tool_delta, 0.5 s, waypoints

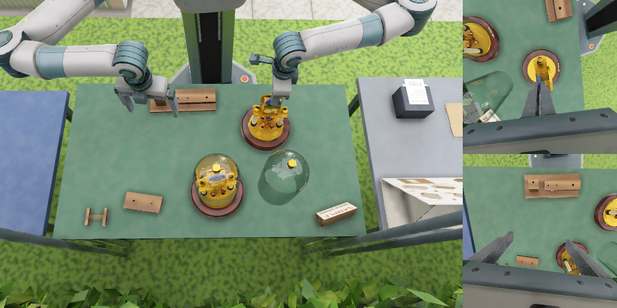R -213 921 470, 1 100 1, 99 -1 -12, 128. L 168 949 527, 1 100 0, 5 0 100, 5. Base. Camera 1189, 3 94 34, 100 -3 0

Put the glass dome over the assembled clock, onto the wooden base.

R500500500 L500501494500500500515 B500500500
